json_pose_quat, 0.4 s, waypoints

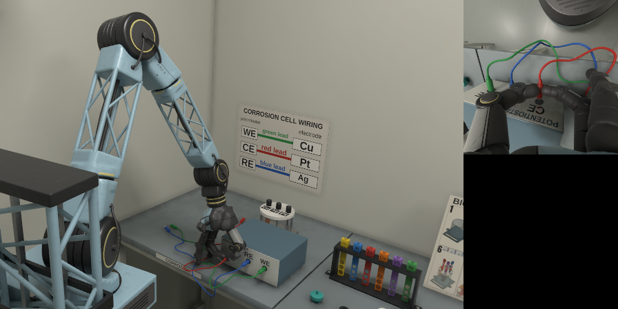R 498 -152 851, -6 -26 -96, 17 95 -27, 2, tips 0 -15 158, 30 94 177, 0 11 160, -30 94 176. Base. Camera -601 -666 1597, 86 40 -31, 44 -90 5
{"arm": {"position": [0.498, -0.152, 0.851], "rotation": [0.016, -0.090, -0.987, 0.135], "gripper": 0.002, "thumb": [0.000, -0.015, 0.158], "index": [0.030, 0.094, 0.177], "middle": [0.000, 0.011, 0.160], "ring": [-0.030, 0.094, 0.176]}, "base": [0.000, 0.000, 0.000]}

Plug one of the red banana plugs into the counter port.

{"arm": {"position": [0.507, -0.153, 0.851], "rotation": [0.012, -0.096, -0.986, 0.136], "gripper": 0.000, "thumb": [0.000, 0.005, 0.145], "middle": [0.000, -0.019, 0.137]}}
